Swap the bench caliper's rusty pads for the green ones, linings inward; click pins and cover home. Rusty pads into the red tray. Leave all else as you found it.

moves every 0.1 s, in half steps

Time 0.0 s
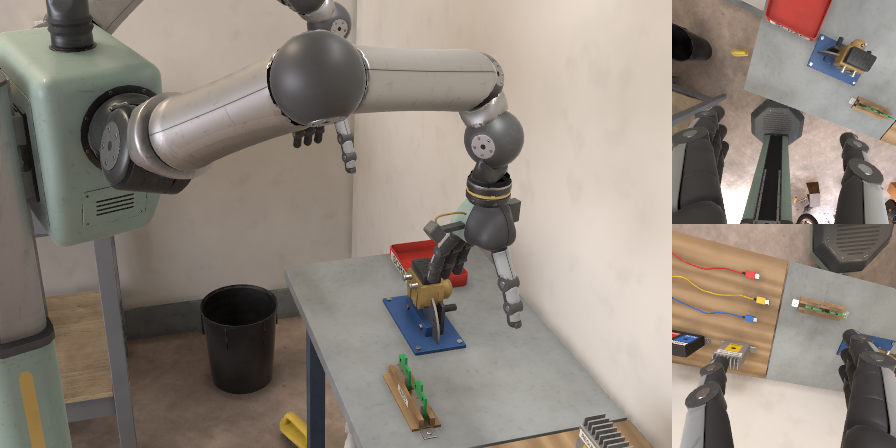C526 R556648513500600499445500583126t500425645i523574647m500574647r477574647e499557468 L500638617500600501555500417126t500576645i523426647m500426647r477426647e434544652

R496498501 L496498501
Ri500503499r500503499
Ri500511495r500511495
Ri500517491r500517491
Ri500519489r500519489
Ri500516489r500516489
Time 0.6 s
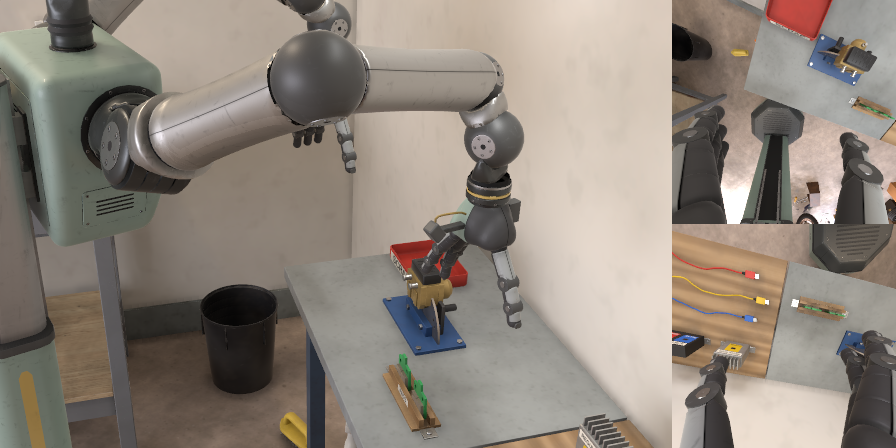C526 R556648513500600499445500583126t500425645i523592637m500574647r477592637e500557469 L500638617500600501555500417126t500576645i523426647m500426647r477426647e434544652

Ri500512491r500512491
Ri500508493r500508493
Ri500505496r500505496
hold
B501502504
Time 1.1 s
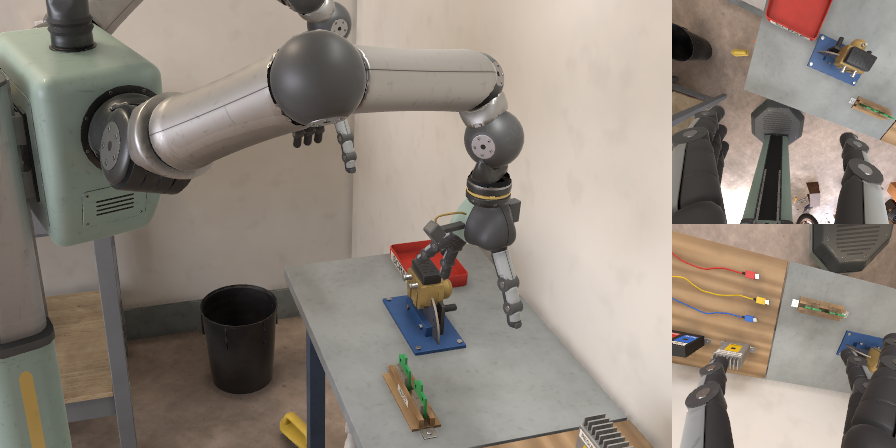C526 R556648513500600499445500583126t500424645i523603629m500574647r477603629e500557469 L500638617500600501555500417126t500576645i523426647m500426647r477426647e434544652

B504507514
B507515527
R496496508 B511522540
B514528552
B516533562
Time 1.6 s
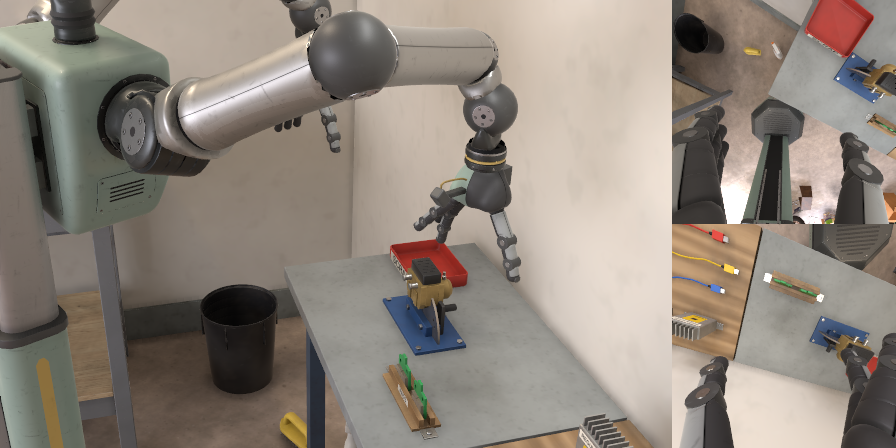C526 R559648549500600499434500575126t500424645i523603629m500574647r477603629e508557492 L488638644500600501567501425126t500576645i523426647m500426647r477426647e420544666

L496500501 B516537567
B517539572
B518540574
B518539573
B517538570
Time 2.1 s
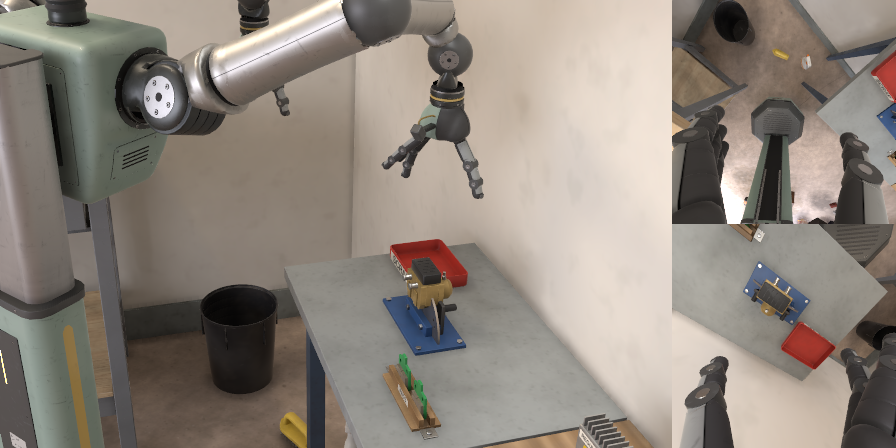C526 R551648610500600499417500556126t500424645i523603629m500574647r477603629e516557547 L459639685500600501583500444126t500576645i523426647m500426647r477426647e385544691

B516535565
B514530557
B511524546
B508518533
B505510520
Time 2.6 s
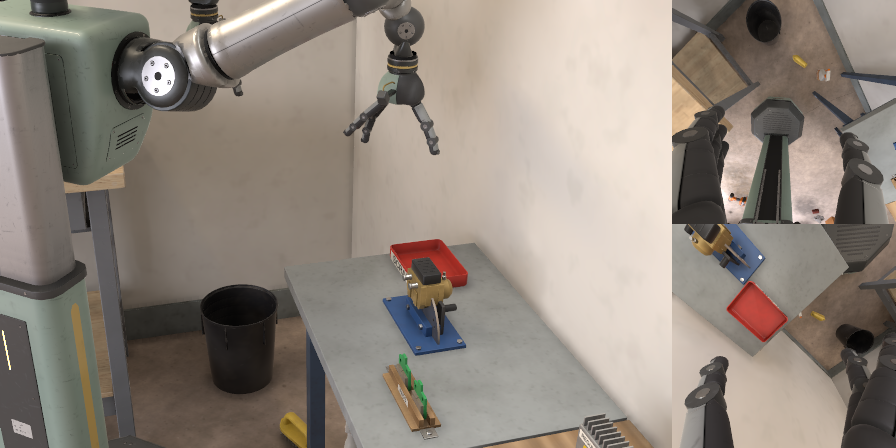C526 R533648658500600499408501538126t500424645i523603629m500574647r477603629e512557587 L428639712500600500592500462126t500576645i523426647m500426647r477426647e356544703

hold
hold
hold
hold
hold
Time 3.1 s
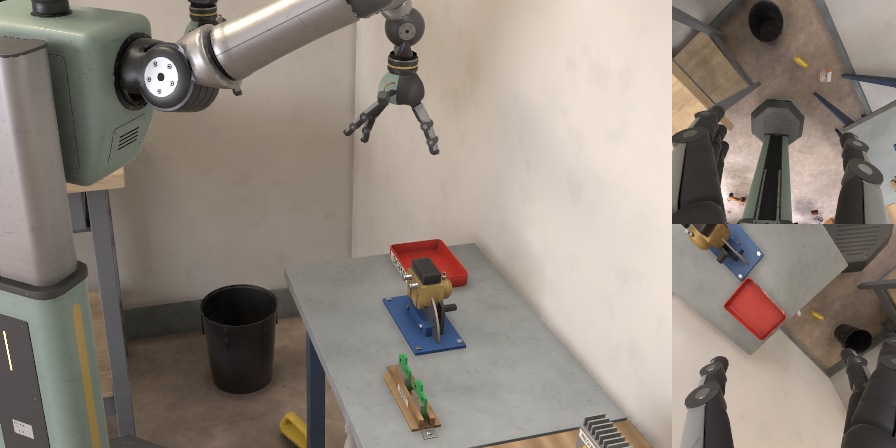C526 R534648658500600499407500538126t500424645i523603629m500574647r477603629e512557590 L429638712500600501593501462126t500576645i523426647m500426647r477426647e355544704

hold
hold
hold
hold
hold
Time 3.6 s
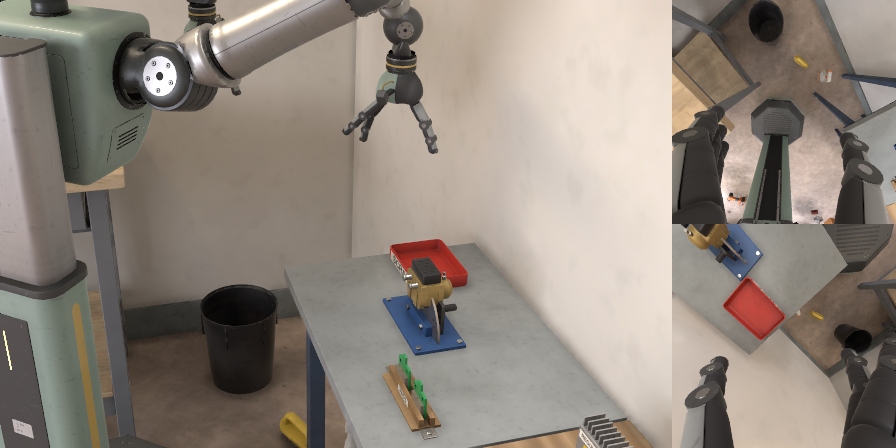C526 R533648659500600499407500538126t500424645i523603629m500574647r477603629e512557590 L428639713500600501593500462126t500576645i523426647m500426647r477426647e354544704

R499502485500506500500t500502500m500498500e498496494
R503508467500514500500t500506500m500494500e493492481
R510516434500526500500t500509500m500491500e490494455
R514524407500540500500t500510500m500490500e491510431
R519530390502550499500t500510500m500490500e487512419
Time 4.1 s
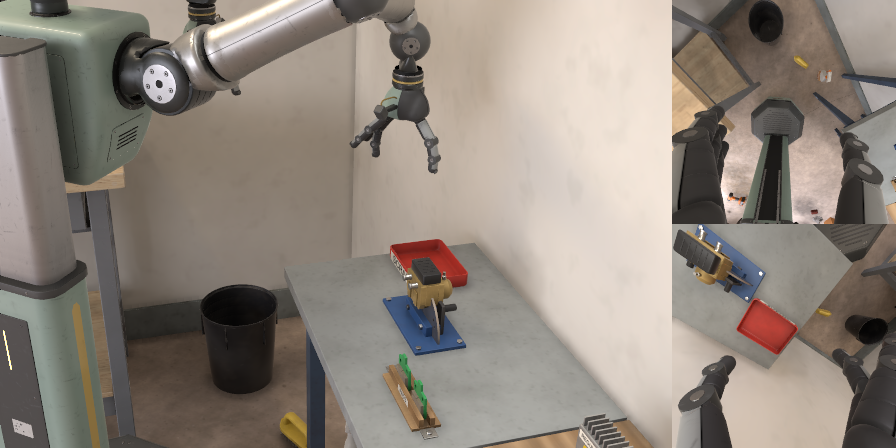C526 R537653643500600500419500559110t500435645i523603629m500562647r477603629e510557579 L428639713500600500593500462126t500576645i523426647m500426647r477426647e354544704

R522534381500554500500t500508500m500490500e481512420
R523534378500550500500t500507499m500490499e476510424
R520536377498546501500t500506499m500489499e470504432
R522534376497546499500t500506500m500496500e468496444
R520536382497544499500t500507500m500496500
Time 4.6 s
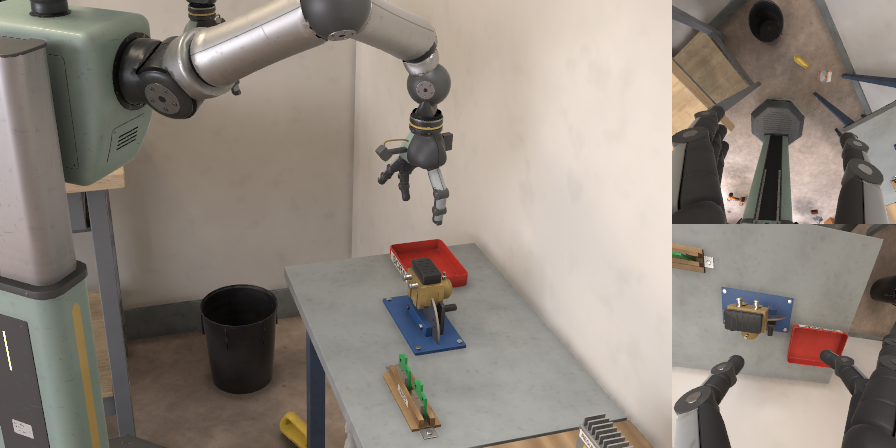C526 R543662613500600500451500587088t500444645i523603629m500549646r477603629e502558558 L428639713500600500593500462126t500576645i523426647m500426647r477426647e354544704

R516534400499540498500t500508500m500497500
R512532423500532500500t500507501i500498502m500482499r500498502
R507530457500518500500t500498499i500499500m500499500r500499500
R503528480t500499499i500499500m500503500r500499500
R498520494t500502499i500501499r500501499
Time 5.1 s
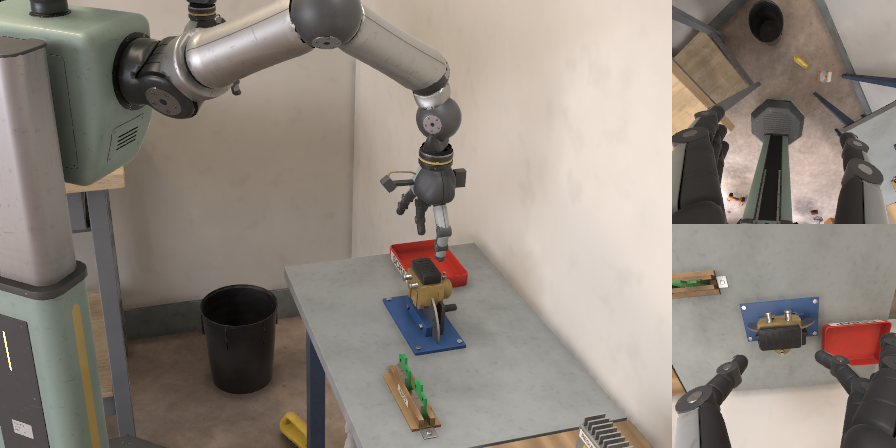C526 R547672596500600501473499596079t500448645i523601630m500545646r477601630e499559552 L428639713500600501593500462126t500576645i523426647m500426647r477426647e354544704

R496512500m500503500
R496506500t500503500
R497502499
R497500499
hold
hold
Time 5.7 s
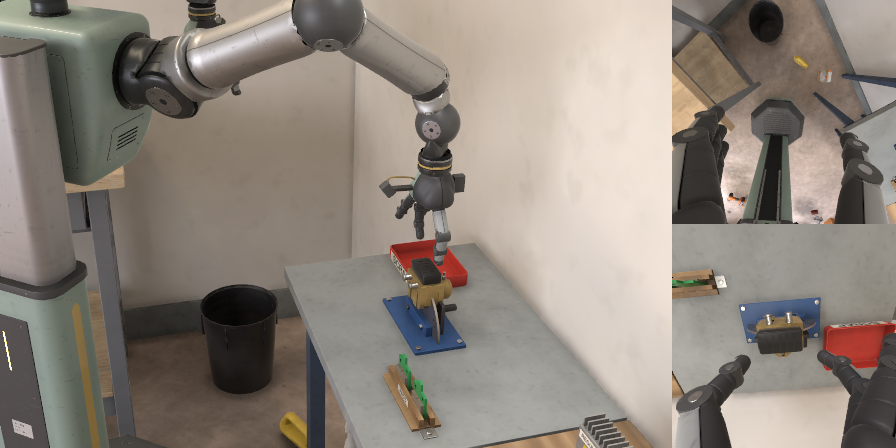C526 R547674596500600500472500596077t500451645i523603629m500546646r477603629e500560552 L428639713500600501593500462126t500576645i523426647m500426647r477426647e354544704

hold
hold
hold
R495494498
hold
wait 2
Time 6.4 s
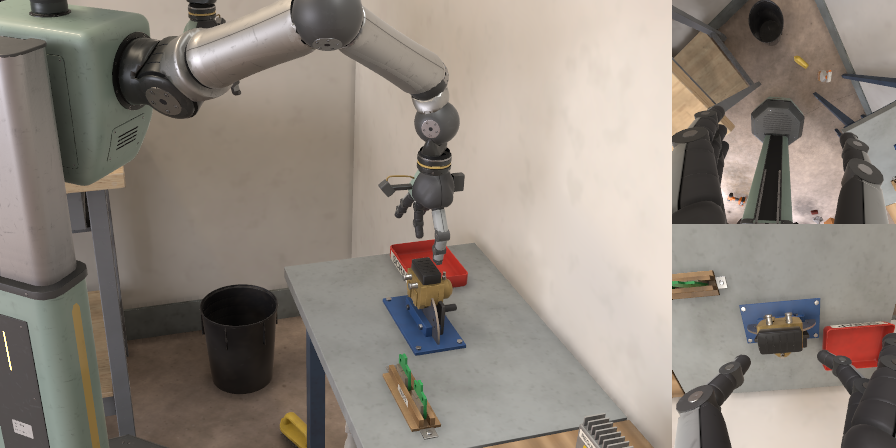C526 R546673596500600500472500596077t500451645i523603629m500546646r477603629e500560552 L428638713500600501593500462126t500576645i523426647m500426647r477426647e354544704

R497510497
R494522496
R493536494497500499500
R493542492
R493538494
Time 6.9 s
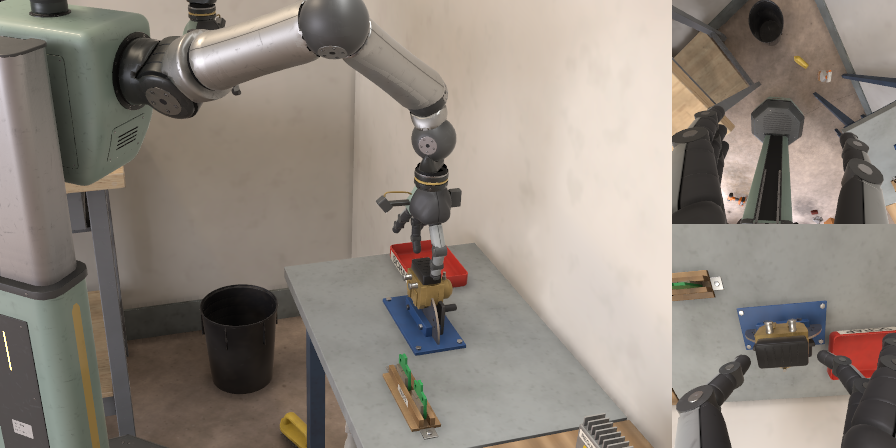C526 R545682594500600499472501596077t500452645i523603629m500546646r477603629e502563553 L428639713500600501593500462126t500576645i523426647m500426647r477426647e354544704

R496526495
R497512499
R497502499
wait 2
Rt500503500m500496500
Rt500506500m500493500
